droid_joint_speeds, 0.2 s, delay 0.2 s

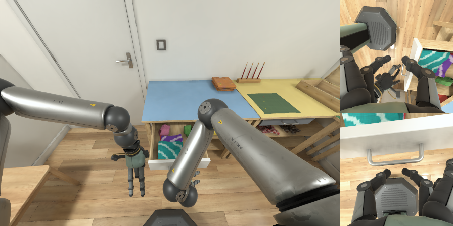R joints 86 -10 -140 124 -77 -51 -36, 352 -66 706, 51 0 -86, -1 -100 -1, 25, tips 0 -22 145, 23 102 129, 0 20 147, -23 99 132. L joints 104 36 -113 134 -66 4 5, 343 122 856, -11 -8 -99, 99 -1 -11, 24, tips 0 22 145, 23 -100 131, 0 -20 147, -23 -102 129. Torso joints 677. Base. Camera 137 -1 1408, 73 -2 -69, -3 -100 0

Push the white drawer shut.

[0.02, 0.04, 0.00, -0.03, 0.08, -0.02, -0.13, 0.81, 0.000, 0.000, 0.000, 0.000, 0.000, 0.000, 0.000, 0.000, 0.000, 0.000, 0.000, 0.000, 0.00, 0.00, 0.00, 0.00, 0.00, 0.00, 0.00, 0.81, 0.000, 0.000, 0.000, 0.000, 0.000, 0.000, 0.000, 0.000, 0.000, 0.000, 0.000, 0.000, 0.000, 0.000, 0.000, 0.00]
